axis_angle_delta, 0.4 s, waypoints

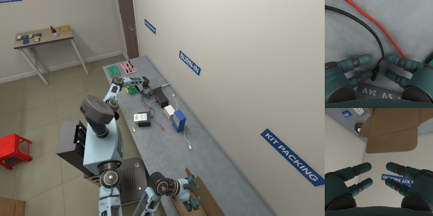R 464 -386 393, 77 -28 -58, 24 96 -14, 25, tips 19 -20 109, 19 20 109, -19 20 109, -19 -20 109. L 365 644 -6, 0 0 -100, -60 80 0, 26, tips 19 21 109, 19 -21 109, -19 -21 109, -19 21 109. Base. Camera 268 -447 1146, 16 61 -78, 97 -23 2

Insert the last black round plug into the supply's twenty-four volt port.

right position: 0.0 -0.1 0.0; gripper: 2.5; thumb: 0.0 0.0 -0.1; index: 0.0 0.0 0.0; middle: 0.0 0.0 0.0; ring: 0.0 0.0 0.0
left position: 0.0 0.1 -0.4; rotation: -0.01 0.03 1.00 1.1; gripper: 2.6; thumb: 0.0 0.1 0.0; index: 0.0 -0.1 0.0; middle: 0.0 0.0 -0.1; ring: 0.0 0.0 0.0
base: 0.0 0.0 0.0
